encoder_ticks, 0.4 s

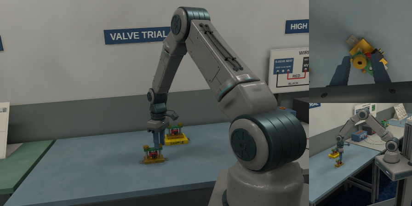R joints 42 42 3 101 -2 38 -31, 467 -333 79, 1 1 -100, 13 99 1, 36. Torso joints 567. Base. Camera 74 470 489, 44 -87 -24, -90 -44 -6
2526,2522,2083,3192,2025,2478,1700,36,567,0,0,2048

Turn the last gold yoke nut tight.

2635,2537,2234,3188,1858,2495,1218,36,567,0,0,2048
